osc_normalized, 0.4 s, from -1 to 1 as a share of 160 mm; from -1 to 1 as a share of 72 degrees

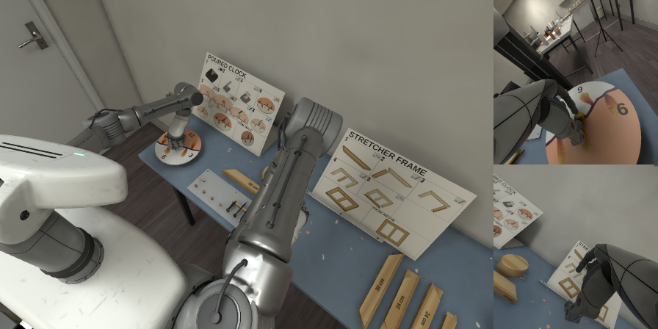R 457 -232 192, 52 -9 -85, 84 -11 53, 41, tips 12 11 130, 16 90 132, 6 47 80, -11 44 72. L 600 349 46, -1 0 -100, 99 13 -1, 6, tips 17 -35 122, 20 -67 124, 7 -48 68, -11 -46 60. Base. Camera 66 -275 1004, 50 27 -82, 47 -88 -1

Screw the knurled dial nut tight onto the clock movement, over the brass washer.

[0.000, 0.000, 0.000, 0.000, 0.000, 0.000, 0.20, 0.000, 0.000, 0.000, 0.000, 0.000, 0.000, 0.000, 0.000, 0.000, 0.000, 0.000, 0.000, 0.008, -0.022, 0.016, -0.008, 0.003, -0.008, 1.00, 0.006, 0.000, -0.004, 0.000, 0.000, 0.000, 0.000, 0.000, 0.000, 0.000, 0.000, 0.000, 0.000, 0.000, 0.000]
